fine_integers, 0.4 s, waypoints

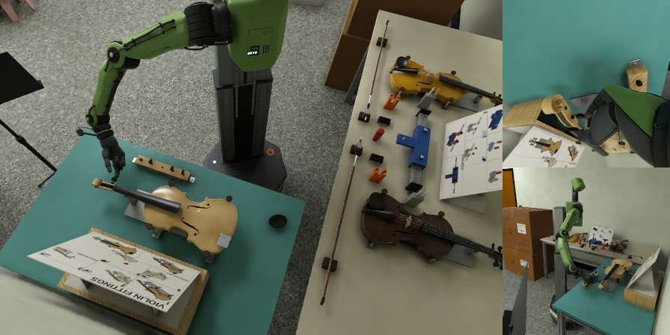R 251 -593 130, 100 4 9, 7 28 -96, 14, tips 15 28 124, 14 70 126, 6 44 74, -10 40 66. Base. Camera 907 -223 1289, -44 13 -89, 22 98 3
25070,-59350,13010,-9623,12377,-10014,1350,1492,2836,12430,1405,7007,12642,587,4366,7444,-998,4006,6589,0,0,0

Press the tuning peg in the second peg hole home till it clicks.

25422,-59345,12708,-9637,12337,-10072,0,1476,2971,12427,1609,5838,12440,569,4378,7468,-997,4026,6493,14,0,9
